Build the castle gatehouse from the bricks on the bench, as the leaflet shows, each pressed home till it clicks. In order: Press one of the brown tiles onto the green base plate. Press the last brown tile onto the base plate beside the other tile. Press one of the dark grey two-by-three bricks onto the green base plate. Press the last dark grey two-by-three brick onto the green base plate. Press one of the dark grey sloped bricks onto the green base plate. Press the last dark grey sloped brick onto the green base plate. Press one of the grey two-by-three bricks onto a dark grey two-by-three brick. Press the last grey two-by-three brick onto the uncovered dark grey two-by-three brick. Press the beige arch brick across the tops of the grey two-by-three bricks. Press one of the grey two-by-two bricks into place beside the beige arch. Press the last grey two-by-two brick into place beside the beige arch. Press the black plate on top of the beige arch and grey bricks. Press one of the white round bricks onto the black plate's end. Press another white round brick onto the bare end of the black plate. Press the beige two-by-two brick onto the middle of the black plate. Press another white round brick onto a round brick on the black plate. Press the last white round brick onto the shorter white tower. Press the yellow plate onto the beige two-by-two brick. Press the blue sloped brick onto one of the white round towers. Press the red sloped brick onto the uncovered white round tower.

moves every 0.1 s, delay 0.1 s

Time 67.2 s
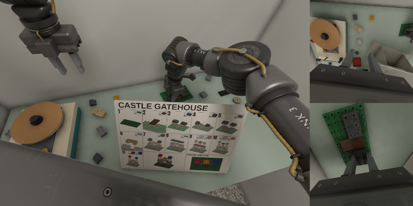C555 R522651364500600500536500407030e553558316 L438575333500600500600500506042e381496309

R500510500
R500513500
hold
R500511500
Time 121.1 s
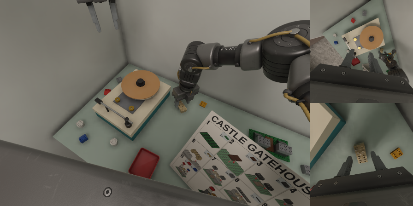C555 R534649352500600500592500540055e574548316 L464557363500600500595500530042e418482318

R500513501
R500510500
hold
hold
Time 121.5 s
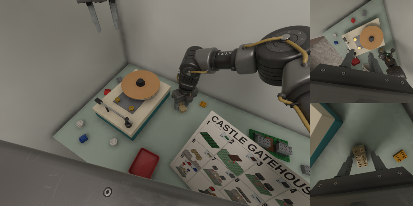C555 R534654352500600500592500539055e572550317 L464557363500600500595500530042e418482318

hold
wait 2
R500500500500500500460
R500500500500500500460
R500500500500500500460
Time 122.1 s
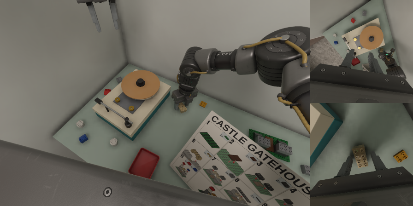C555 R534654352500600500592500539046e572550317 L464557363500600500595500530042e418482318

R500500500500500500462
hold
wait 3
R500495500
R500488500
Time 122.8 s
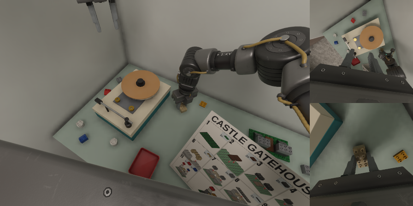C555 R534654352500600500592500539031e572550317 L464557363500600500595500530042e418482318

R502478499
R505473496500499500500
R515474491500496500500
R526480484499494500500
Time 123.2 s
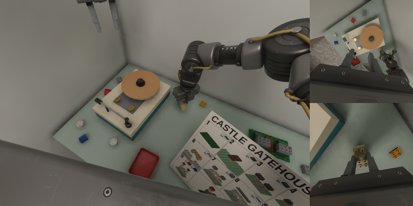C555 R536645351500600501592500540031e577543316 L464557363500600500595500530042e418482318

R538488477499491500500
R546493473499489500500
R550496471500488500500
R550496470500488500500e550486480
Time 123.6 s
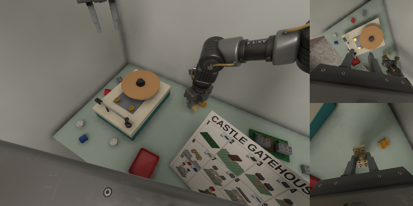C555 R550641342500600500586500551031e595537311 L464557363500600500595500530042e418482318

R549497470499488500500e547486478
R550496470499488500500e545488476
R550497470499488500500e549496472
R550497470500488500500e550502468
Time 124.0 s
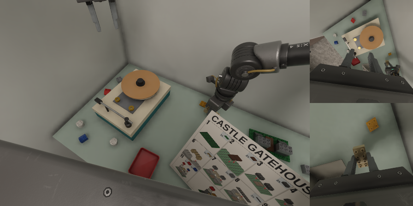C555 R570639331500600500576500564031e613533301 L464557363500600500595500530042e418482318

R549497470500488500500e548504465
R549496470500488500500e547505461
R549496470500488500500e546507457
R549497470500489500500e545512453
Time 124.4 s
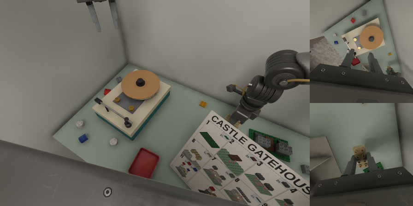C555 R589638319500600500565500576031e632535286 L464557363500600500595500530042e418482318

R550497471500489499500e540509452
R550497470499488499500
R550497471499488499500
R546497472500489500500
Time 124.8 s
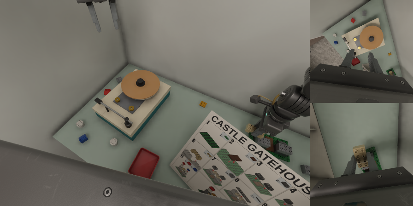C555 R608637307500600500552500585031e646537266 L464557363500600500595500530042e418482318

R539500476500490500500
R529504482500493500500e515512467
R517506490500496500500
R508506496
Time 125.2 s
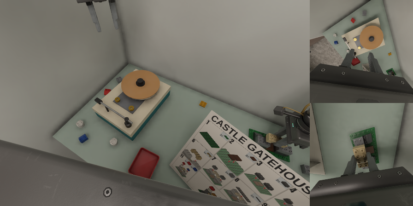C555 R622637298499600500542500591031e652541252 L464557363500600500595500530042e418482319

R502504500500499499500
hold
hold
hold
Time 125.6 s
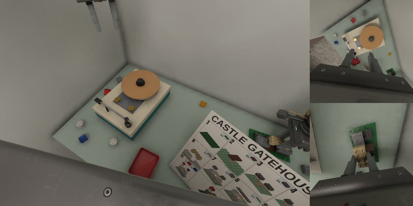C555 R623638297500600500540500591031e653541252 L464557363500600500595500530042e418482318

hold
hold
R500501501
R500503501
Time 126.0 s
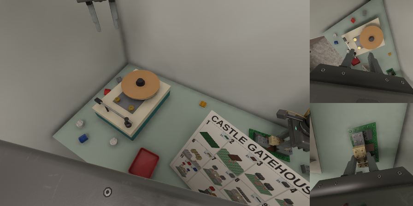C555 R623638298500600500541500591031e652541252 L464557363500600500595500530042e418482318

R500505501
R500505500
R500505500
R500504500
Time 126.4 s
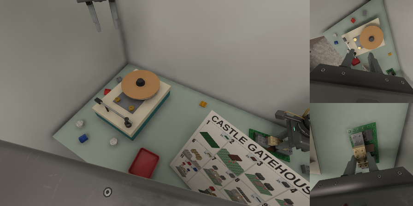C555 R623640298500600500541500591031e652542253 L464557363500600500595500530042e418482318

hold
R500501500
R500501500
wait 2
R500503500
R500505500
R500507500
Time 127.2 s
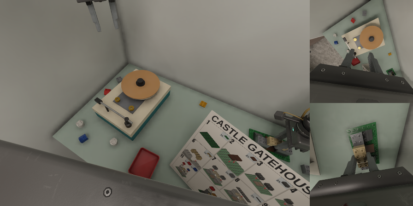C555 R623641298500600500541500591031e652543253 L464557363500600500595500530042e418482318

R500509500
R500508500
hold
hold
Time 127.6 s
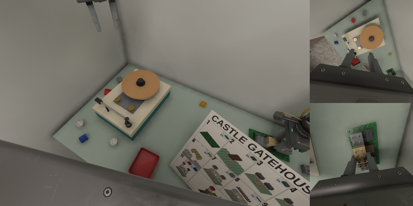C555 R624642298501600500541500591031e653543254 L464557363500600500595500530042e418482319

hold
R500503500
R500500500500500501512
hold
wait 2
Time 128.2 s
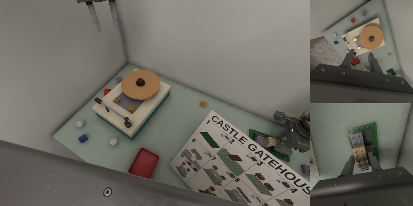C555 R623642298500600500541500591043e652543253 L464557363500600500595500530042e418482318

hold
hold
hold
R500496500 L499507503500503500500
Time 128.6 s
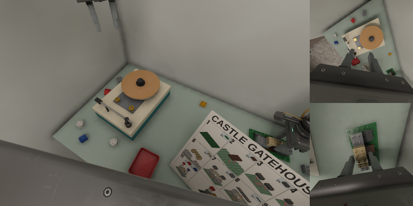C555 R623642298500600500541500591043e652543253 L464557363500600500595500530042e418482318

R500490500 L497515507499507500503
R500482500 L494528514499512500500
R499475500 L491538521498517500506
R499470500 L490546524498521500500
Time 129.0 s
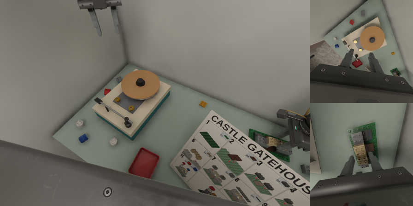C555 R623636298500600500540500591043e653541252 L462566368500600498599500516048e418487323

R500468501 L489548526498522500500e502531526
R500474500 L489549525498522500500e502534526
R500481500 L489549526498523500504e504538526
R500490499 L489549526498523500500e506541525
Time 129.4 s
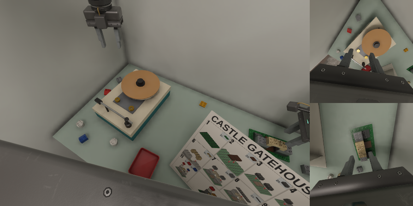C555 R623626298500600500541500591043e653536249 L458586378499600495599500486052e420500333

R500496500 L490550526498523500500e509541523
L489550526498523501500e512541521
L489550525498523501503e515541519
R500500500 L490550522498522501500e515543517
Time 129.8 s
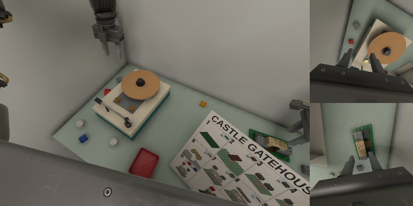C555 R623625298500600500541500591043e653536249 L454605388496600492590500456055e425516342

L491552520499523501500e516544515
L492553518499523501500e518546513
L492554517499523502500e521549511
L493553515499522502500e524549507
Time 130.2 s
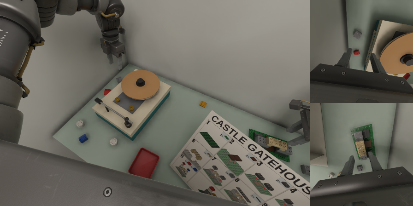C555 R623625298500600500541500591043e653536249 L450626395492599491572500431055e433535347

L494551514499521501500e524550504
L495543512500516501500e521545503
L497534508500511501500
L499523504
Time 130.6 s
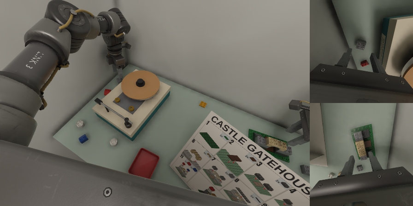C555 R623625298500600500541500591043e653536249 L448643400488599492555500416055e442552348

L500512502
hold
L500501500
L500500500
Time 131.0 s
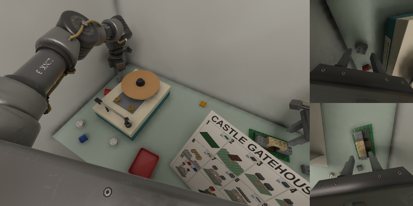C555 R623625298500600500541500591043e653536249 L448647400488599492553500415055e443555348

hold
hold
L500502500
L500506500
L500511500
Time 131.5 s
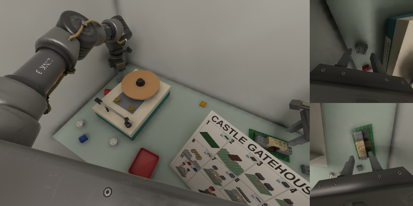C555 R623625298500600500541500591043e653536249 L448648400488599492553500416055e444556348

L500514500
L500513500
L500509501
L500505500
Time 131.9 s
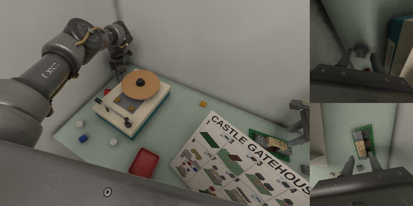C555 R623625298500600500541500591043e653535249 L448652400488599492553500416055e446560347

hold
hold
hold
hold
L500500500500500500460
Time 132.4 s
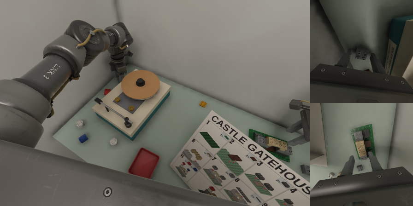C555 R623625298500600500541500591043e653535249 L448653400488599492553500415055e446561347

L500500500500500500460
L500500500500500500460
L500500500500500500460
hold
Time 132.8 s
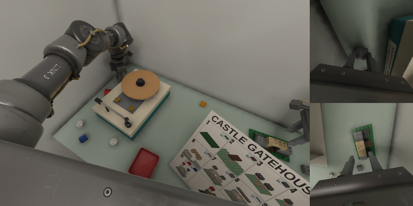C555 R623625298500600500541500591043e653535249 L448653400488599492554500416030e446561347

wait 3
R500495500 L500494500
R500488500 L500488500
R500477500e497483498 L500477499
R499468500e496474496 L501468497500501500500
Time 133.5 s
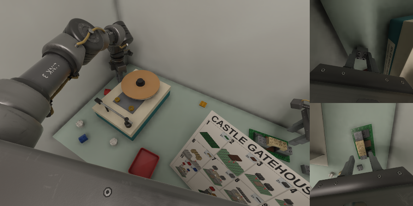C555 R623622298500600500541500591043e653533248 L448650400488599492553500415030e444557348

R499463500e496472494 L505459494500504500500
R499464499e495476495 L510455489500507500500
R500471499e496480495 L515451484500510500500
R501481499e496486498 L517450481499512500500
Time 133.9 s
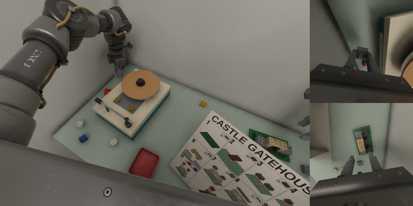C555 R623608298500600501541500591043e651523246 L451634398487599494548501412030e437541348

R501490500e497492500 L518450479499513500500
L520453479499513500500
L526461479499513500500
L532471478499513500500e511470492
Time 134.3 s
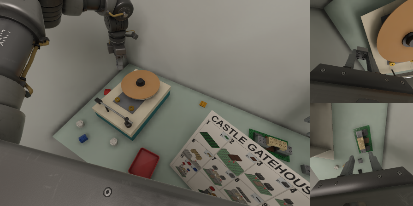C555 R623604298500600500541500591043e651521246 L458615390486599496532501405030e433525345

L542484477499513500500e519477493
L547493476500513500500
L552499476500513500500
L552500476500513499500
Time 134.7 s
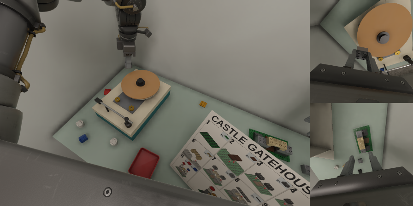C555 R623605298500600500541500591043e650521246 L474609380486599498514500401030e442519343

L552501476499514499500
L552500475499514500500
L552500475500513500500
L552500474500513500500
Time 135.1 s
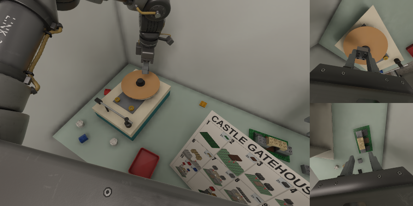C555 R623605298500600500541500591043e651521246 L495610371486599500496500400030e457518341

L550500473500513500500
L549500472500513499500
L547500472500513499500
L544500474500512500500
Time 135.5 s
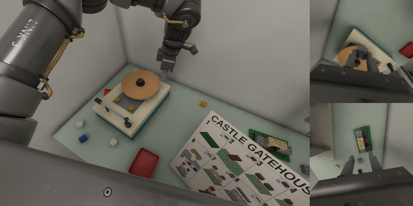C555 R623605298500600500541500591043e650521246 L514610360486599503478500402030e472519336

L534500480500509500500
L523500486500506500500
L511500493
hold
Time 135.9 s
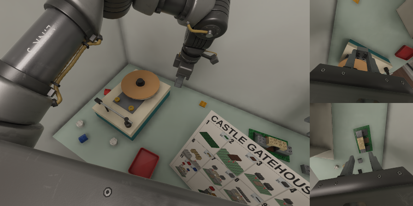C555 R623605298500600500541500591043e650521246 L526610352486599505467500405030e480519332

hold
hold
hold
B500500497
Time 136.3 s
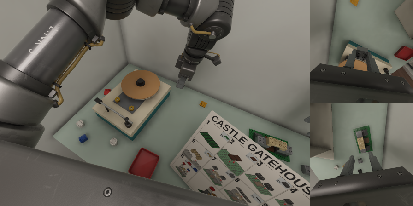C555 R623605298500600500541500591043e651521246 L527610352487599504467500405030e481519332

B500500488
B500500475
R501500498 L501499499500501500500 B500500461
L502499499 B500500449
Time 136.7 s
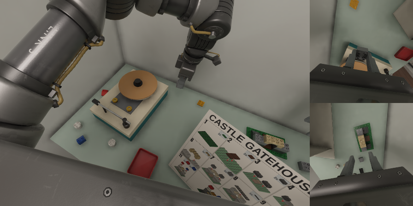C555 R623604298500600500541500591043e651521242 L527610352487599504467500405030e483519332

R502500497500500500500 L503499499 B500500439
B500500431
B500500427
B500500424
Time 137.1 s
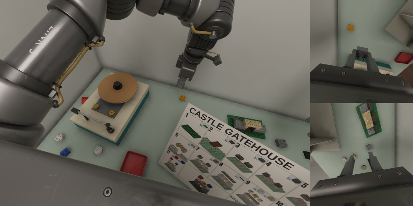C555 R623605297500600500541500591043e651521241 L527610352487599504466500406030e484519332

B500500423
R500500499 L500500499 B500500426
B500500430
B500500437
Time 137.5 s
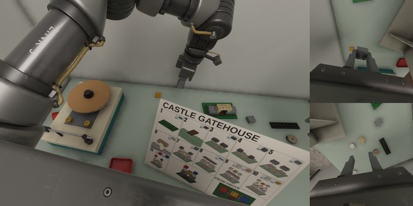C555 R623605297500600500541500591043e651521241 L527610352487599504467500406030e484519332

B500500446
R498499501 B500500458
L498500501 B500500470
R498500502 B500500484
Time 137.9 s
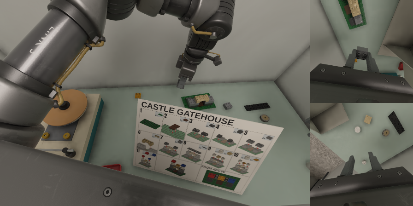C555 R623605297500600500541500591043e650521244 L527610352486599505467500406030e482519332

R498500502 L497500501
hold
hold
hold
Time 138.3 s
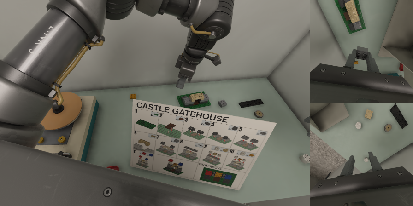C555 R623605298500600500541500591043e650521246 L527610352487599504467500406030e481519332

hold
L501501500500495500500
L501502500500488500500e504501498
L502504500500478500500
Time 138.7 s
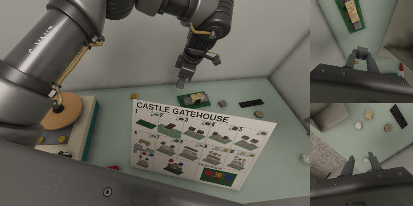C555 R623605298500600500541500591043e650521246 L527610352487599504470500404030e481519332

L503506500501470500500
L504508500500465500500e507509499
L505508500500462500500e507508499
L505507501500461500500e506509500
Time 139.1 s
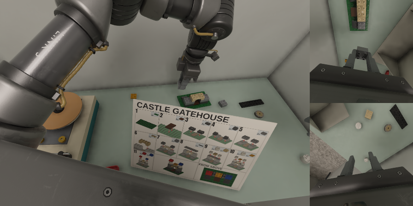C555 R623604298500600500541500591043e650521246 L528612352486599498511500401030e484522331

L505508500500461500500e504510501
L505508500500461500500e502511502
L506508501501461500500e500511503
L506507500501461500500e498510504
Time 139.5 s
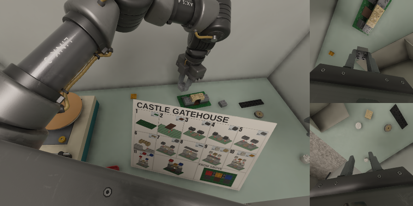C555 R623605298500600500541500591043e650521246 L531616352489599491560500420030e485527332

L505508501500461500500e496512505
L506508501500461500500e493511506
L506508501500460500500e493510506
L506507501500461500500
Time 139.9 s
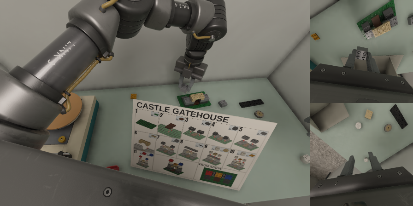C555 R623605298500600500541500591043e650521246 L533619352494599487592500461030e483531334

L506508501500460500500e491511507
L506508501500461500500e490510507
L506508501500461500500e490510507
L506508502500461500500
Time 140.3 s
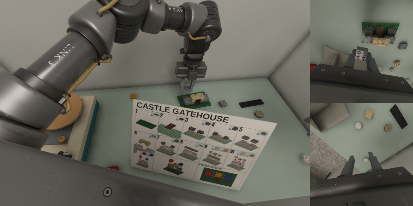C555 R623605298500600500541500591043e650521246 L535622353502599486599500514030e480535337

L506507502500460500500e489511507
L506508502500461500500e490510506
L506507502500461500500e490510506
L506508502500461500500e492512505
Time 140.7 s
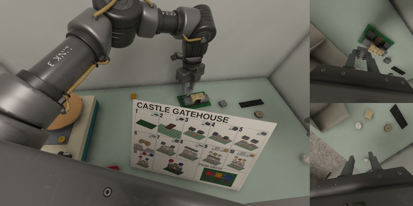C555 R623605298500600500541500591043e650521246 L538625354508599489578500562030e477540339

L506508502500460500500
L506508503500460500500
L505507503500460500500e498507501
L505507503500461500500e499506502
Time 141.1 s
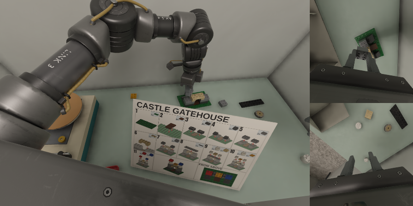C555 R623604298500600500541500591043e650521246 L540628355513599495535500594030e475544340

L505508502500463500500e501507501
L504510502500468500500e503513500
L503511502500475500500
L501510501500485500500
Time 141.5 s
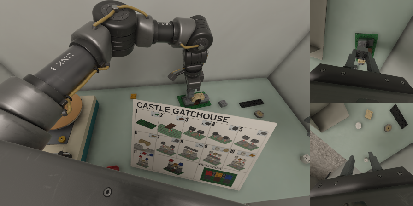C555 R623605298500600500541500591043e650521246 L542631356514599501489500599030e476549340

L500509500500493500500
L500504500
hold
hold
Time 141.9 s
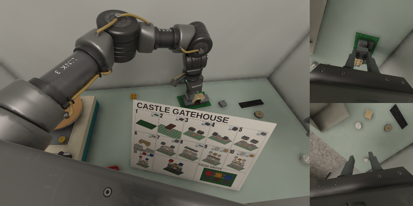C555 R623605298500600500541500591043e650521246 L542635356514599503479500598030e476551340

L499501500
L498503500500499500500
L498509499
L498513499
L499515499
